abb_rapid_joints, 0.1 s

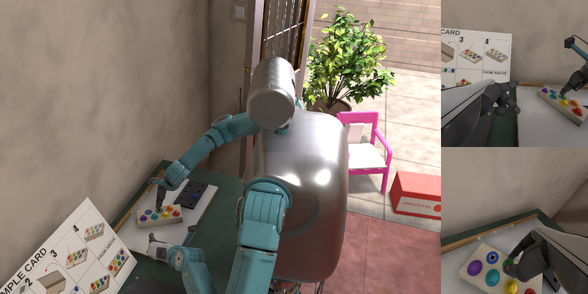R joints 64 22 -86 94 30 -92 147, 509 -93 69, 20 33 -92, 42 -88 -22, 4, tips 15 31 124, 17 56 125, 7 44 64. L joints 4 48 -39 128 3 -41 95, 392 122 104, 17 -68 -71, -97 -24 0, 0, tips 51 -87 90, 15 -57 127, 6 -44 74. Torso joints 319. Base. Camera -14 894 1117, 22 -79 -58, -96 -28 1
T_ROB_R: MoveAbsJ [63.7,21.8,-86.3,93.8,30.4,-91.6,146.6], vmax, fine, tool0;
T_ROB_R: g_MoveTo 3.5;
T_ROB_R: Set_thumb [15.2,31.4,124.3];
T_ROB_R: Set_index [16.8,55.5,125.3];
T_ROB_R: Set_middle [6.7,44.3,63.6];
T_ROB_L: MoveAbsJ [3.6,47.8,-39.2,128.1,3.2,-41.4,95.4], vmax, fine, tool0;
T_ROB_L: g_MoveTo 0.0;
T_ROB_L: Set_thumb [51.5,-87.1,90.3];
T_ROB_L: Set_index [15.5,-57.4,126.7];
T_ROB_L: Set_middle [6.2,-43.7,74.3];
Set_torso [318.8];
Set_base [0.0,0.0,0.0];

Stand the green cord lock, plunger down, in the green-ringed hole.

T_ROB_R: MoveAbsJ [63.0,22.0,-86.5,92.9,29.8,-90.5,146.4], vmax, fine, tool0;
T_ROB_R: g_MoveTo 0.0;
T_ROB_R: Set_thumb [16.1,42.2,121.4];
T_ROB_R: Set_index [18.3,44.4,121.3];
T_ROB_R: Set_middle [6.6,44.3,63.4];
T_ROB_L: Set_thumb [29.5,-43.1,79.3];
T_ROB_L: Set_index [11.5,-53.4,125.2];
T_ROB_L: Set_middle [6.4,-43.7,75.1];
